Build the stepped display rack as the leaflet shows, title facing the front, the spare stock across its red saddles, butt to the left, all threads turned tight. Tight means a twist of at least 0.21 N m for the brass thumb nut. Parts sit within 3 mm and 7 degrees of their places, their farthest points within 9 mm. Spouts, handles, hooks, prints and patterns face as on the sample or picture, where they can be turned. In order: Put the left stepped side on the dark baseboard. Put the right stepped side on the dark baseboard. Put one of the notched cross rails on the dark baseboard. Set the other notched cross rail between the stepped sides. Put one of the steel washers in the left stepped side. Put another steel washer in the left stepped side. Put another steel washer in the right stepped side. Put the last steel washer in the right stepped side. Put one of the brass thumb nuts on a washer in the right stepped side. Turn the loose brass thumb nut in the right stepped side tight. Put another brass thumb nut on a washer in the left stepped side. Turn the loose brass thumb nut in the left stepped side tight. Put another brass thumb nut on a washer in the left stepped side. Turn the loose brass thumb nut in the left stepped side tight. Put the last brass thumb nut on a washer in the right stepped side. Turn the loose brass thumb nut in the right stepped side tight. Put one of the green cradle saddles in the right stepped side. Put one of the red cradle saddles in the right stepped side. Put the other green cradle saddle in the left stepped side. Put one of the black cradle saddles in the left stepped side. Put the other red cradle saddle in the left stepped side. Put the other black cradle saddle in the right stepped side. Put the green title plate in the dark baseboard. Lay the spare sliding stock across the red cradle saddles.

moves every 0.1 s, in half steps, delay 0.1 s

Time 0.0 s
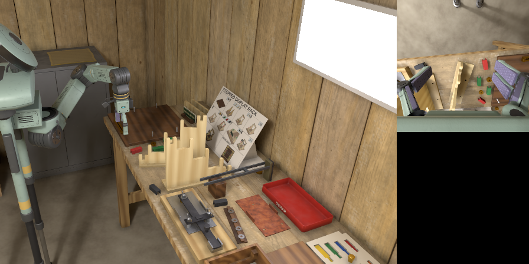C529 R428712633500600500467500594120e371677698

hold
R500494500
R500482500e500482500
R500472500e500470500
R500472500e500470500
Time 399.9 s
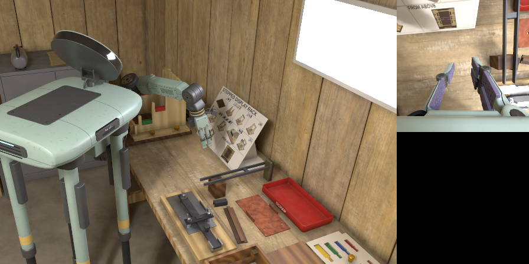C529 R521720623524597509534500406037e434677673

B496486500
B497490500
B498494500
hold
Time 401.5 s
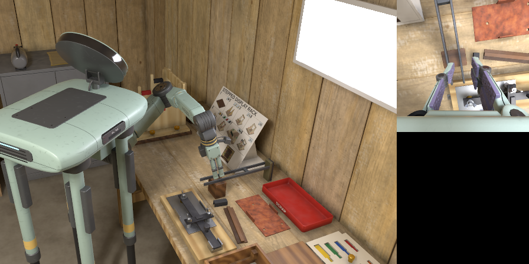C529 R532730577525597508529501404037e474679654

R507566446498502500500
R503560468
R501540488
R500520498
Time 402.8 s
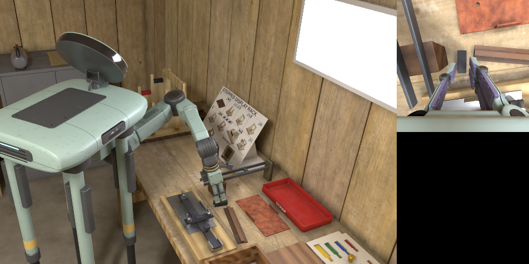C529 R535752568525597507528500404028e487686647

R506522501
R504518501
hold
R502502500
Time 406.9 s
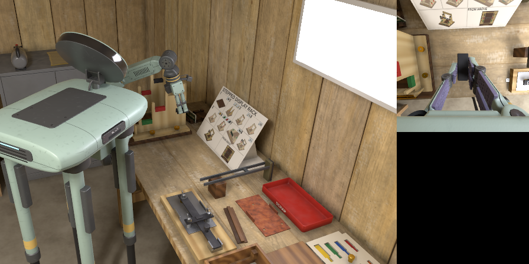C529 R491697663524597509538499408021e398681666

R471484606502496500500
R473486607
R475488607
R475488609502498500500
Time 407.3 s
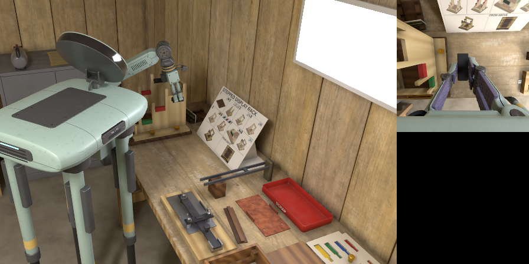C529 R485693686524597510540499408021e395681664

R475488609
R475488609502498500500
R476492603502498500500
R479498598
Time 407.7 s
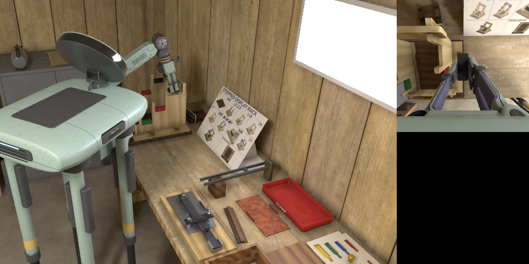C529 R479690710524597510541499409021e398681665

R487502571502498500500
R492504545
R498504520
hold
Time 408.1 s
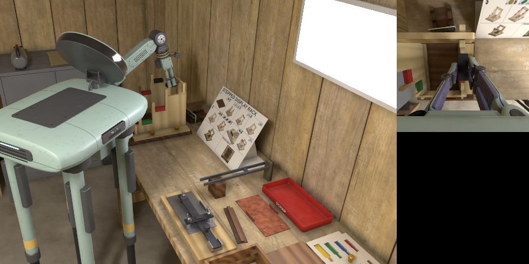C529 R475691723524597510541499409021e403680667

hold
hold
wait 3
R502500498
hold
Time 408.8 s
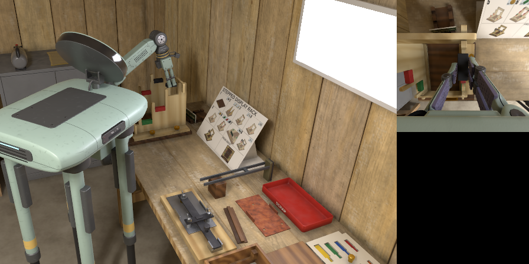C529 R476691723524597511541500409021e403680667

hold
hold
R509500504
R517502506
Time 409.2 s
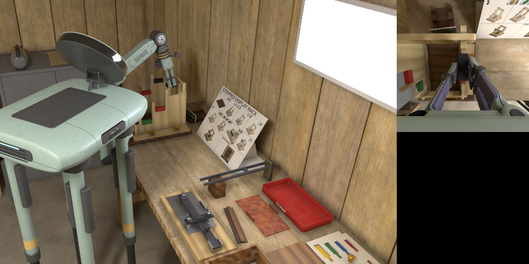C529 R476691723524597511541500409021e404680667

R514508503
R504514501
R498528500
R498540500
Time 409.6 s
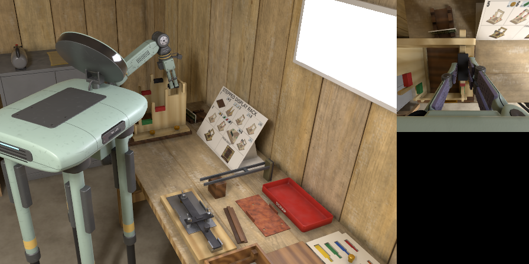C529 R478693724524597511541500409021e405681667

R500544502
R500546502
R500540502
R500532500
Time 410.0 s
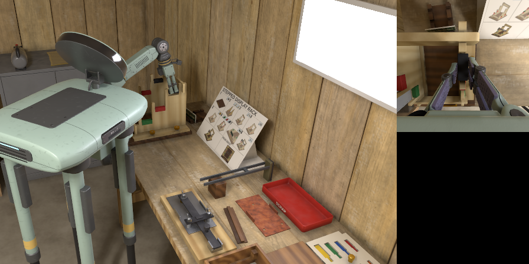C529 R478701724524596511541500409021e402685668

R500522500
hold
hold
hold
R500516500
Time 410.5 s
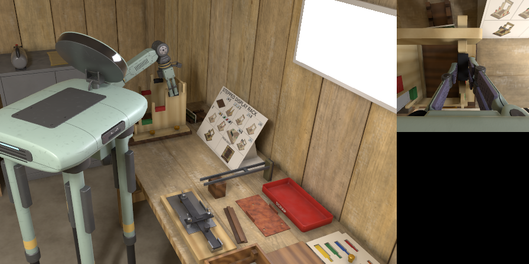C529 R478704724524596511541500409021e400687668

R500526500
R500530500
R500524500
R500520500
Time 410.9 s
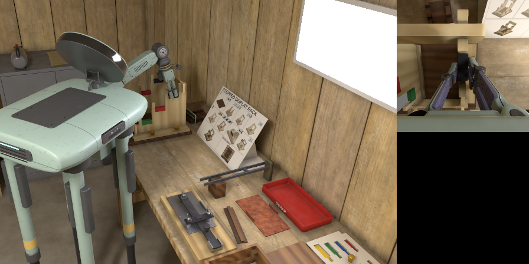C529 R478706724524596511541500409021e399689669

hold
hold
R500512500498500502511
R500506500
R500504500
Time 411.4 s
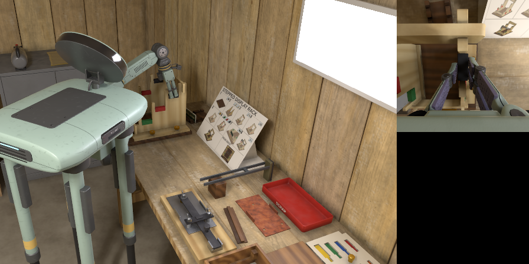C529 R478707724524596511542500409022e399689669

R500496498
hold
hold
hold
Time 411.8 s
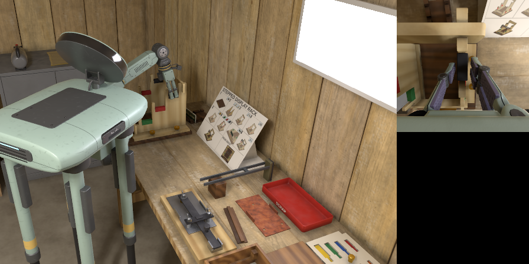C529 R478707724524597511541500409033e399689669

hold
R500486500
R498470500500500500494
R498460500500498500500
R498454500
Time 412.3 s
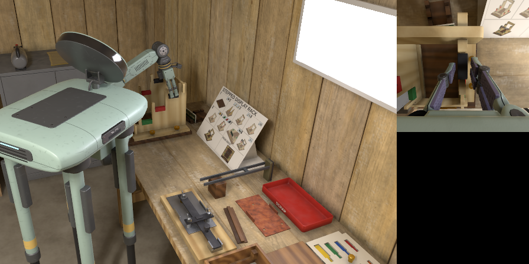C529 R478704724524597510542500409032e400687668

R500446500500492498500
R502436502503484497500e516468491
R505420505503474495500e525458489
R512410511506468493500e535448487
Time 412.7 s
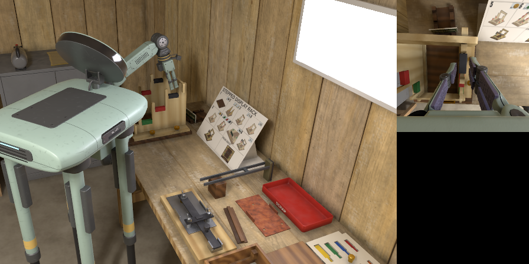C529 R478692724524596513548500412027e404681667

R521418519506466493500
R527438526506464493500
R533460536508464493500
R536476540509464494500
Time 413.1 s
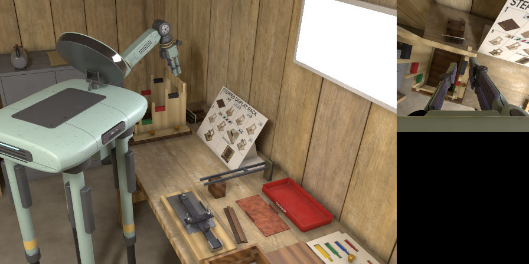C529 R482675728525594522568499427027e413670664

R537494547509464494500
R536508553509464496500
R533522556509464496500
R531532558509464496500
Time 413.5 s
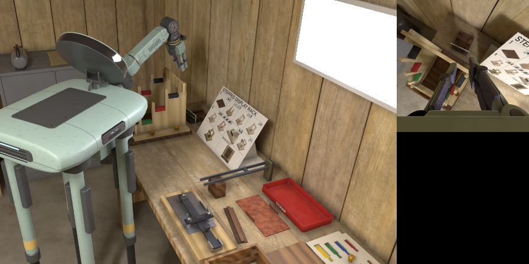C529 R489672737521592534585500447027e424667664

R528542559511464496500
R526548559511464496500
R523554556511464498500
R520560551511464498500
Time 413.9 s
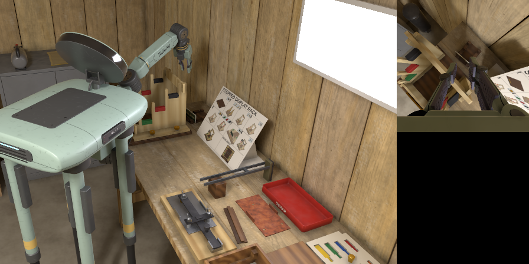C529 R495680750513589544596500472027e434670665

R519566545511464498500
R517568536510464500500
R517570526510464500500
R512574519510464500500
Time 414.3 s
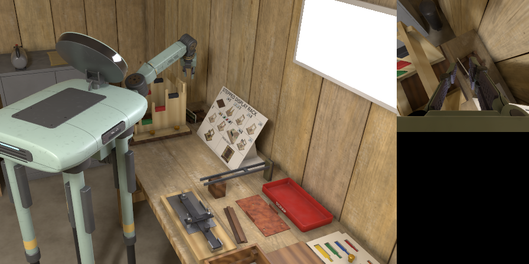C529 R499693759501585552600500499027e442676667

R510580512510464502500
R507588506510464502500
R506598501510466502500
R502604500509468504500
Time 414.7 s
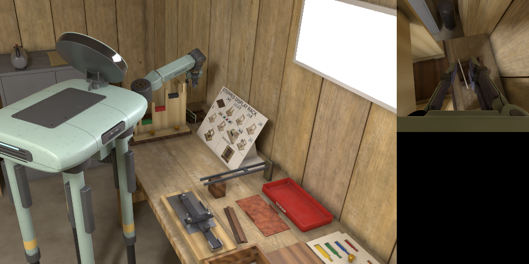C529 R502711762485581556597500526027e446683669

R502602498507470504500
R502592498505474503500
R500568500504482501500
R500544498502488500500
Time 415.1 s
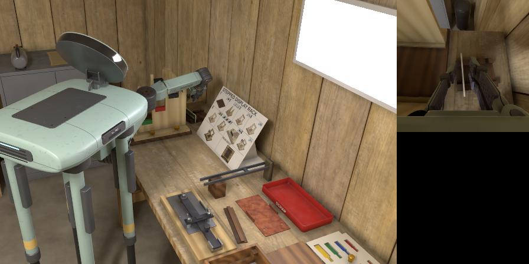C529 R502732762470577556588500547027e451693670

R498520498
R500506498
hold
hold
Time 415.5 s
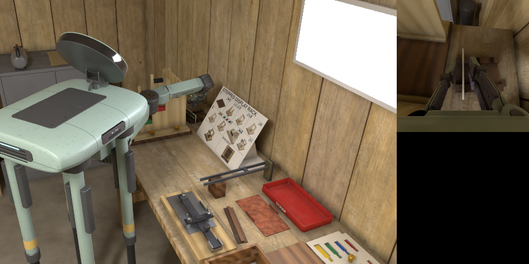C529 R502738762467577555586500552027e453697671

R500510502
R500522502502500500489
R499538504
R501548504502498502500
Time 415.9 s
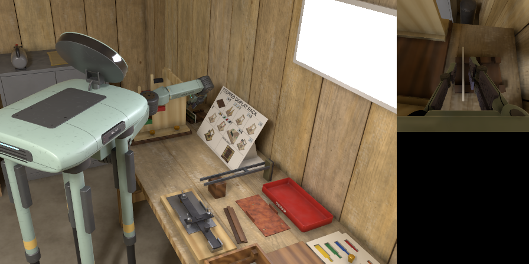C529 R502742762467576556586500552024e453698671

R500544502
R500534500
R498522500
R500516500
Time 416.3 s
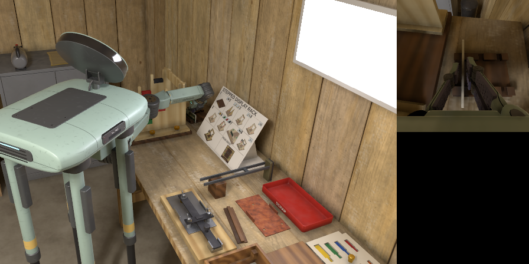C529 R502750763465576556585500553016e453702671

R502508500
hold
hold
R500500500500500500485
hold
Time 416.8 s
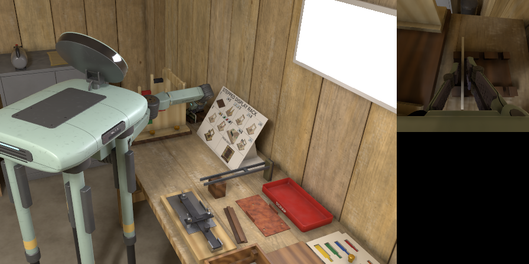C529 R502752763466576556585500552016e453703671

hold
hold
hold
hold
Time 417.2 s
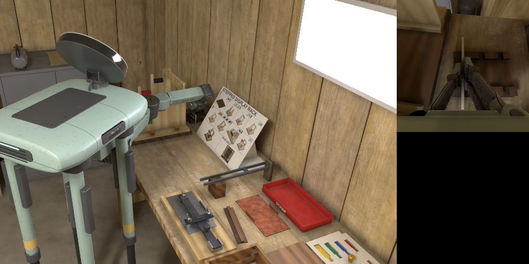C529 R502752763466576556585500552005e453703671

hold
hold
hold
hold
R500484500
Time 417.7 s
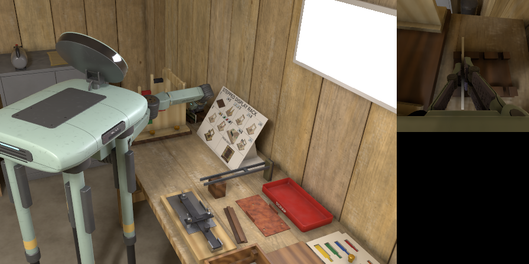C529 R502752763466576556585500552004e453703671

R500468500
R500452498
R500442498
R498422500500502500500
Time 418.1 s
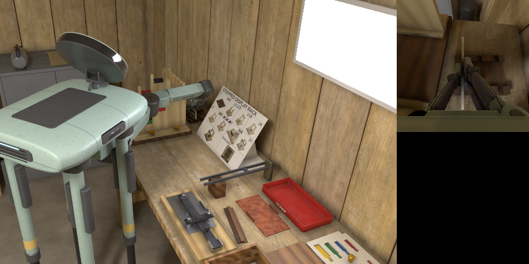C529 R502744763466576556585500552004e454700671

R498402500
R497390495
R498390491500502500500
R497390487
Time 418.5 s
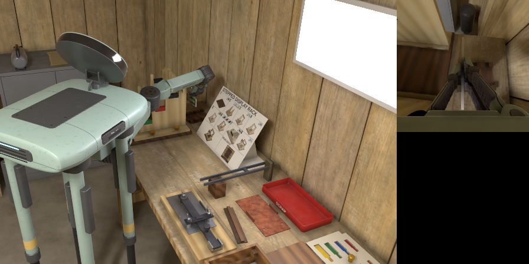C529 R502723762467576556586500551004e455691669

R496390481
R491390476502502500500
R485394472
R476396470
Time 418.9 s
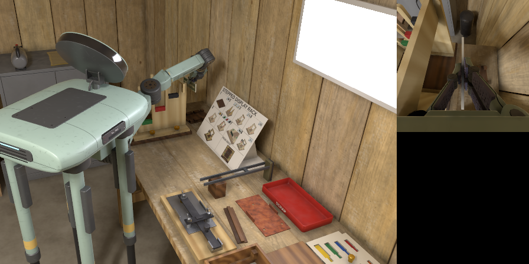C529 R500699757468575557587500550004e457680664

R467402471
R451410471500502500500
R433422469
R413442469498502500500e397464503
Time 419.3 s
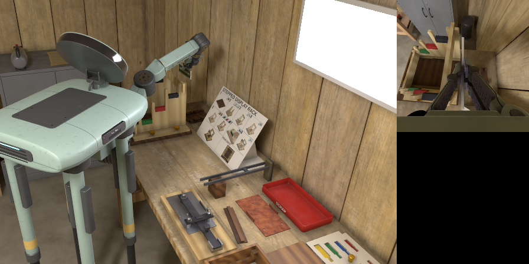C529 R492678751468575558587499549004e451669661

R402466473
R393490475e374492504
R391506473498502502500e372510503
R393522475
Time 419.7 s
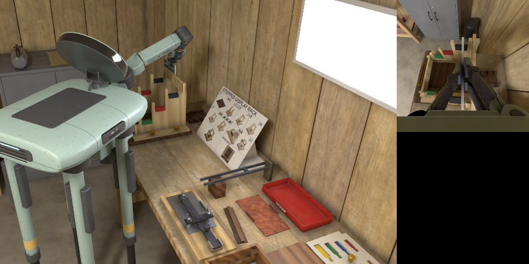C529 R471672744469575558588499548004e426663661

R395536475498500500500
R399548474498500500500
R401556475
R407560476498502500500
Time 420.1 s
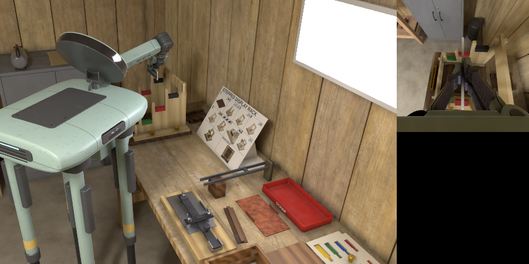C529 R449679739470575559589500546004e399667659

R409566474
R414570473
R416572474
R420576475500502500500e418538452
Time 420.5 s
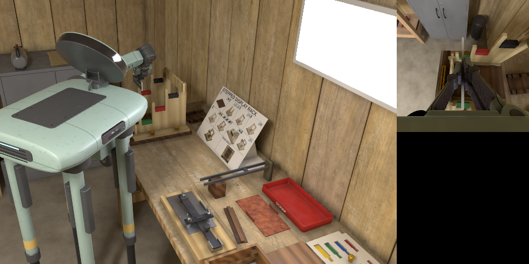C529 R429694733470575559589500545004e378674651

R425580476
R431584477498502500500
R437590480
R446594484
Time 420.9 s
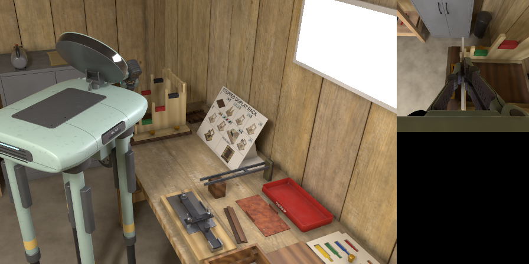C529 R414711728471575559590500544004e361684641

R456600486500502500500
R470598489
R479594493500502500500
R489572496
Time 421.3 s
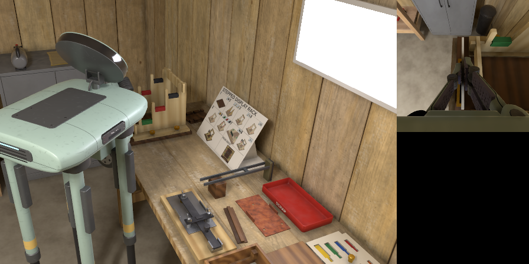C529 R405733725472575559590500543004e352696634

R497546497
R500520500
R500506500
hold
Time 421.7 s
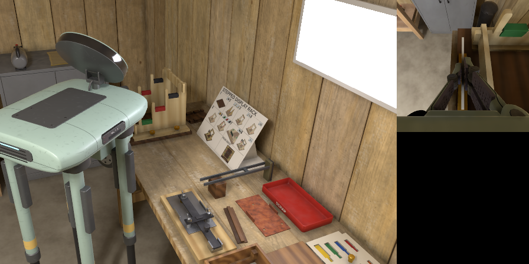C529 R404742725472575560591500542004e350702633

hold
R504502491
R508506483
R508508481
R507512485
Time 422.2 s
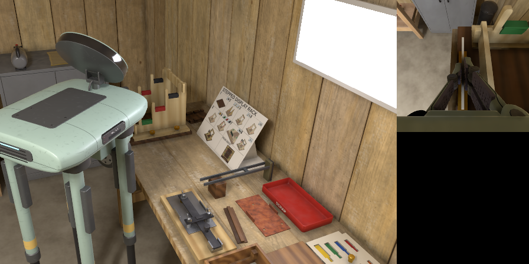C529 R405742723472575560591500542004e350702632

R504516491
R500516498
R500514500
R500512500
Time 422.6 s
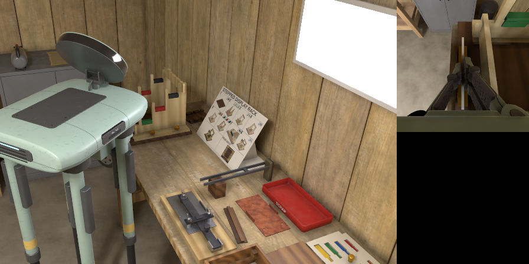C529 R406745721472575560591500542004e349703632

hold
R500502500
hold
hold
R500506500
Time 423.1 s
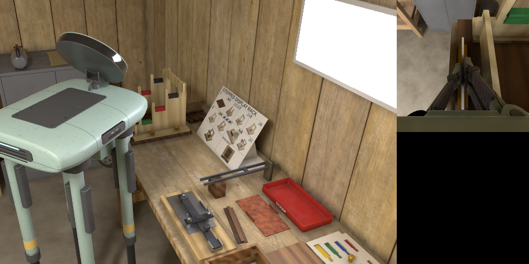C529 R406747721472575559591500542004e349704632

R500514502
R500514502
R500512502
R500514502
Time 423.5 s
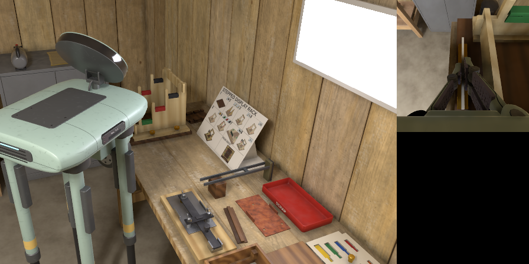C529 R406748721472575560591500542004e349705632

hold
hold
R500508502498500500514
R500502502
R500496502
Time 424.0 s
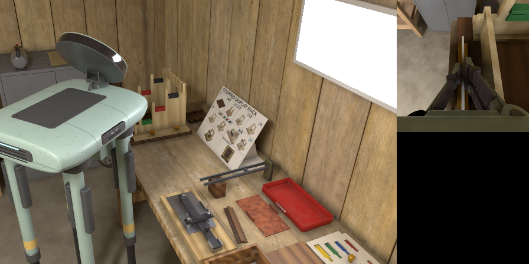C529 R406749721472576559591500542010e349705632

hold
hold
hold
hold
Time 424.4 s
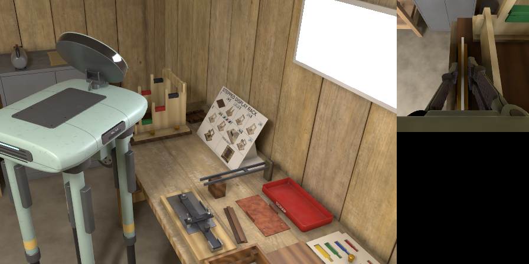C529 R406748721472576559591500542020e349705632

hold
R500484500
R500468500
R500452500
